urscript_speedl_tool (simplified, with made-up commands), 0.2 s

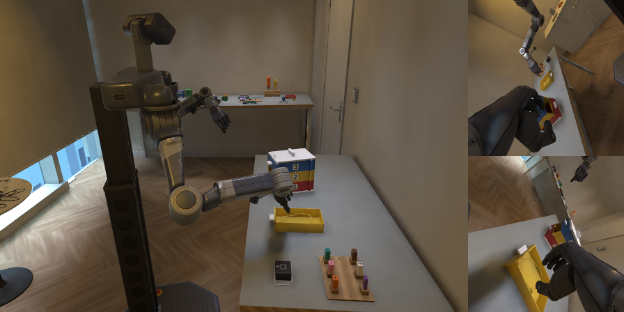R 169 609 1031, 39 90 20, -23 -12 97, 33, tips 15 23 124, 21 71 126, 4 71 125, -12 71 121, -28 74 109. L -64 478 1560, 44 90 -5, -15 13 98, 12, tips 17 -28 106, 18 -66 108, 6 -43 74, -10 -40 66, -22 -39 59. Base. Camera 1570, -1 36 93, 100 4 0

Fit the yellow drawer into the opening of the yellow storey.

right: speedl(in_tool([0.018, 0.000, 0.115, 0.00, 0.00, 0.00]), a=5)
right: rq_move(167)
right: set_thumb([0.000, 0.000, 0.000])
right: set_index([0.000, 0.000, 0.000])
right: set_middle([0.000, 0.000, 0.000])
right: set_ring([0.000, 0.000, 0.000])
right: set_little([0.000, 0.000, 0.000])
left: speedl(in_tool([0.000, 0.000, 0.000, 0.00, 0.00, 0.00]), a=5)
left: rq_move(223)
left: set_thumb([0.000, 0.000, 0.000])
left: set_index([0.000, 0.000, 0.000])
left: set_middle([0.000, 0.000, 0.000])
left: set_ring([0.000, 0.000, 0.000])
left: set_little([0.000, 0.000, 0.000])
set_base([0.000, 0.000, 0.00])
